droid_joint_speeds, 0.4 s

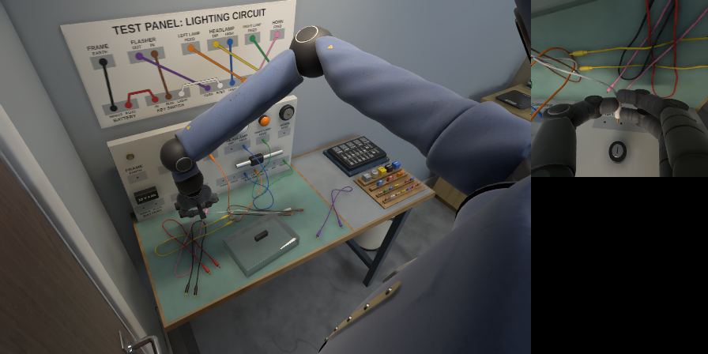R joints 94 12 -120 97 -69 -23 99, 809 -24 94, 37 -19 -91, 26 96 -9, 0, tips 0 -12 159, 15 4 161, -15 11 160. Torso joints 877. Base. Camera 110 247 912, 57 -47 -68, -62 -79 3

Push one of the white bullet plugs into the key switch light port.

[-0.09, 0.10, -0.04, -0.27, 0.25, -0.03, -0.48, 1.00, 0.000, 0.005, -0.003, 0.000, -0.003, -0.003, 0.000, -0.006, -0.003, 0.000, 0.000, 0.000, 0.000]
